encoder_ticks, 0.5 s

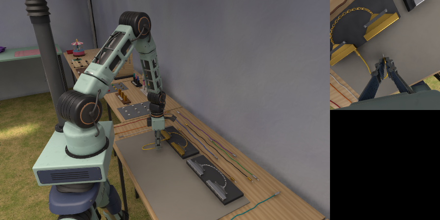R joints -48 46 1 120 -2 14 46, 289 298 53, -1 -1 -100, 9 -100 1, 8. Torso joints 446. Base. Camera 254 -689 791, 7 88 -47, 100 -8 -1
1498,2573,2057,3417,2022,2210,2571,8,446,0,0,2048

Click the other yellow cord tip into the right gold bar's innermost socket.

1523,2592,2095,3354,1940,2251,2450,0,446,0,0,2048
